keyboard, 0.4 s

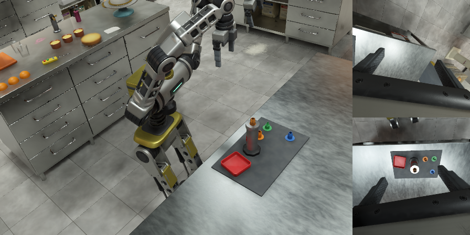R 111 675 1134, 0 100 0, 51 0 86, 110. L 302 704 1526, 23 93 29, 50 -37 79, 110. Base. Camera 1157, -8 65 76, 99 12 0

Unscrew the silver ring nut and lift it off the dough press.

L> d37 f66 w24 k2 e12 l6
